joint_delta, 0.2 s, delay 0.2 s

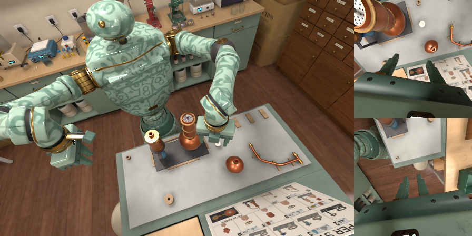R joints 128 52 -94 98 -120 137 -82, 458 -286 345, 0 -1 -100, 98 -21 0, 22. L joints 113 16 -92 61 -121 121 -36, 590 111 268, 1 0 -100, 65 76 0, 72. Torso joints 313. Base. Camera 779 -60 804, -54 16 -83, 47 88 -13

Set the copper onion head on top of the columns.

R500500500499500500499500 L419497483384497411429500
